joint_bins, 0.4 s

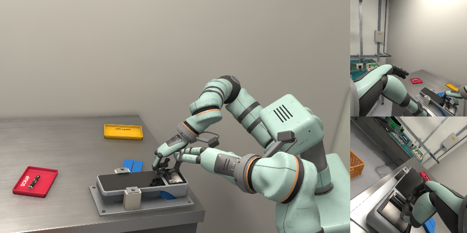R joints 137 67 -79 116 -116 87 -142, 533 -56 968, -1 2 -100, 93 36 0, 1, tips 15 28 90, 16 47 91, 5 36 58. L joints 71 96 19 103 144 -91 93, 458 266 1199, 12 -83 -54, -98 -3 -18, 81, tips 13 10 103, 18 -89 104, 3 -89 105. Torso joints 67. Base. Camera 540 1086 1641, -1 -92 -40, -99 -4 12

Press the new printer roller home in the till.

132 128 129 124 132 131 123 25 128 125 128 127 133 128 128 128 131 128 128 128 128 128 128 128 255 128 128 128 128 128 128 128 128 128 128 128 128 128
